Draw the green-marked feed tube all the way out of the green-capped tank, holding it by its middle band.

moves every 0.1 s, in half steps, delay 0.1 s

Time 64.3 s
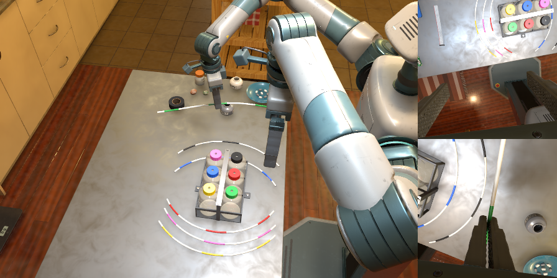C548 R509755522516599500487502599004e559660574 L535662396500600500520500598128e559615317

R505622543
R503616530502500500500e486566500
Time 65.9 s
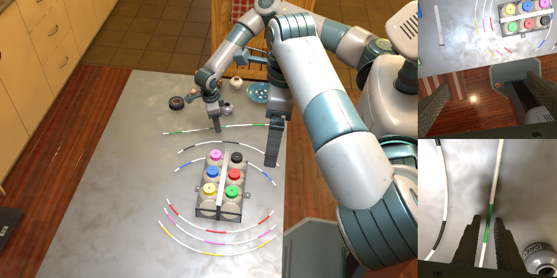C548 R509792531517599502488500599025e556683575 L535662396500600500520500598128e559614317

hold
R502482498500500502513
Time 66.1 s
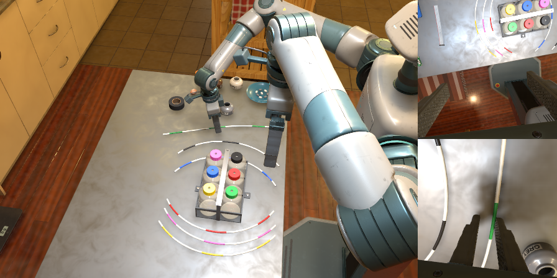C548 R509792531517599502488500599025e556683575 L535662396500600500520500598128e559614317

R502456498
R500424500500500500515
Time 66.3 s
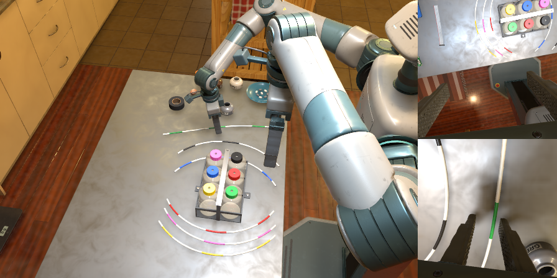C548 R509790530516599502488500599038e556681576 L535662396500600500520500598128e559614317

R502400500
R502388500
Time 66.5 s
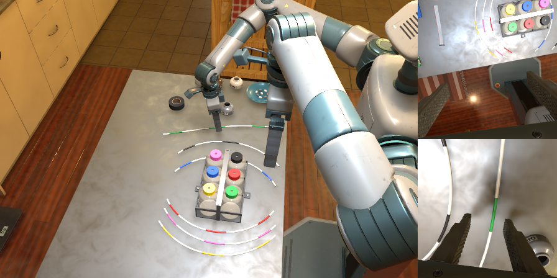C548 R509784531516599502488500599053e557679576 L535662396500600500520500598128e559614317

R502388500500500500500e515440506
R502398500e517444506
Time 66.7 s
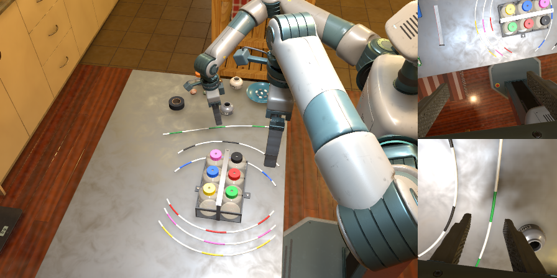C548 R509774530517599502488500599053e559674577 L535662396500600500520500598128e559614317

R502412500e512454501
R504434498e506468499
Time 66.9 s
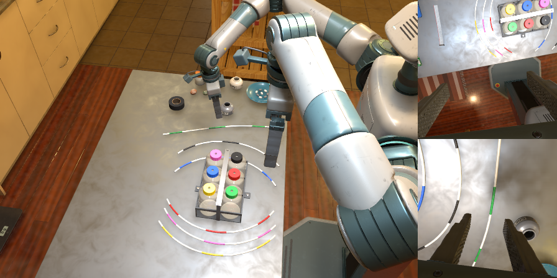C548 R509766531516599502488500599053e561669578 L535662396500600500520500598128e559615317

R504462500
hold
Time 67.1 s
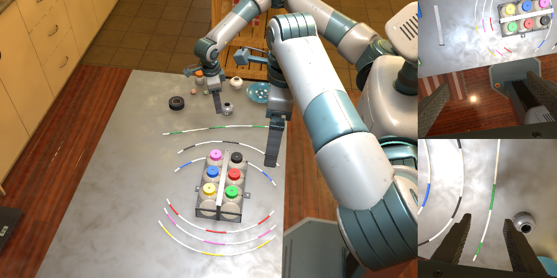C548 R509760530516599502488500599053e562665578 L535662396500600500520500598128e559615317

R502496500
hold
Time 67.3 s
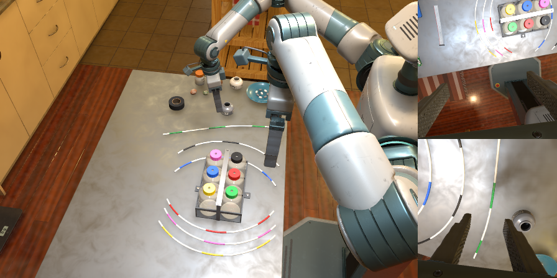C548 R510759531517599502488500599053e562665578 L535662396500600500520500598128e559615317

hold
hold
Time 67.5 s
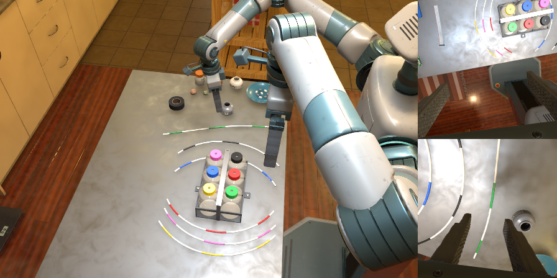C548 R509759531517599502488500599053e562665578 L535662396500600500520500598128e559615317

hold
hold
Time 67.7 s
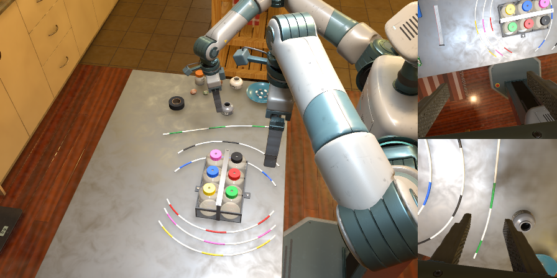C548 R509759531517599502488500599053e562665578 L535662396500600500520500598128e559615317

hold
hold
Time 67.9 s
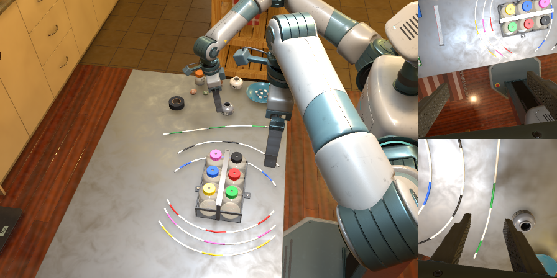C548 R509759531517599502488500599053e562665578 L535662396500600500520500598128e559615317

hold
hold
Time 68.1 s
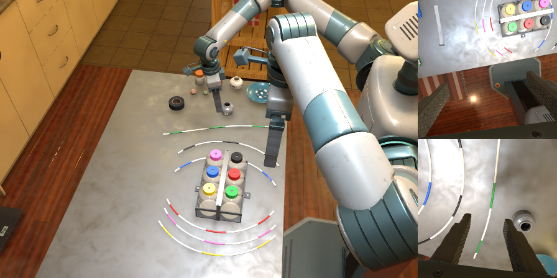C548 R509759531517599502488500599053e562665578 L535662396500600500520500598128e559615317

done
